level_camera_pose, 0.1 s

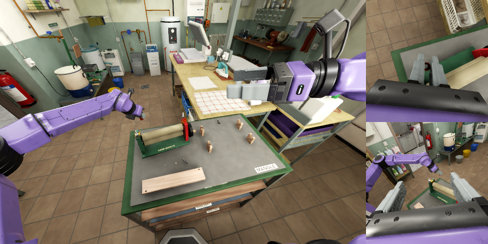R 127 134 277, -88 25 40, 43 5 90, 94. L -238 456 528, 12 85 52, 97 0 -23, 16. Base. Camera 1502, 0 69 72, 100 0 0
R532533319412525540543505590094 L441614382512585552597500477016 B500500500

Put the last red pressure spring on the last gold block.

L440609374501585553600500498000
